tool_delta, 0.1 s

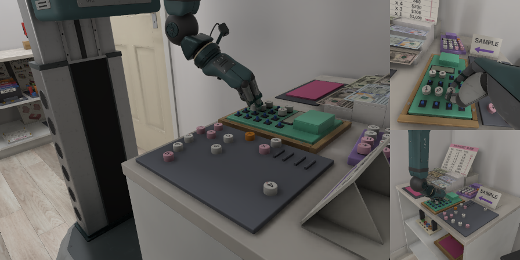R 119 219 627, 45 87 21, 42 0 -91, 5, tips 15 32 124, 15 61 125, 7 44 63. Camera 1041, -3 40 92, 100 7 0

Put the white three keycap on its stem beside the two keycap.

R498501505500500500495t500500500i500500500m500500500
